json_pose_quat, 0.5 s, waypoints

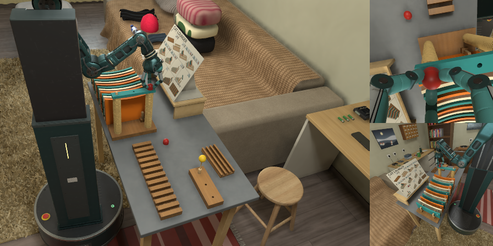R 48 -418 1068, -1 5 -100, 53 85 4, 25, tips 0 -21 152, 19 11 152, -18 10 152. Base. Camera -1256 -129 2014, 70 -27 -66, -26 -96 11
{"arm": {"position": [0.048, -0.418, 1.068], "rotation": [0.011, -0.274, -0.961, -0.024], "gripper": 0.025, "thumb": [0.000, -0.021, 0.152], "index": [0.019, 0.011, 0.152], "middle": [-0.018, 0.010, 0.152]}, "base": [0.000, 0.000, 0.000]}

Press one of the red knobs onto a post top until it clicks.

{"arm": {"position": [0.048, -0.418, 1.054], "gripper": 0.009, "thumb": [0.000, 0.004, 0.138], "index": [-0.010, -0.008, 0.132], "middle": [0.010, -0.007, 0.132]}}
